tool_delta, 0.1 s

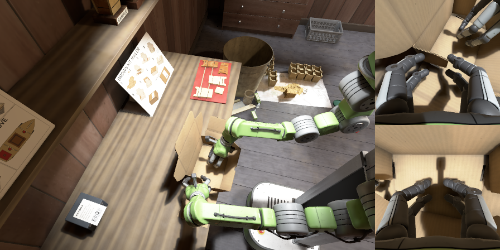R 96 969 449, -33 93 -14, 25 23 94, 24, tips 18 -20 146, 18 19 147, -18 22 146, -18 -20 147. L 14 934 327, 1 74 68, 99 -9 9, 44, tips 19 27 147, 18 -34 147, -18 -26 147, -18 26 147. Base. Camera 996, -2 83 56, 100 3 0

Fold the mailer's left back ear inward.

R492504515501499500501t500500500i500500500m500524505r500500500 L511499532503490511489t500499500i500511499m500500500r500500500 B500500499
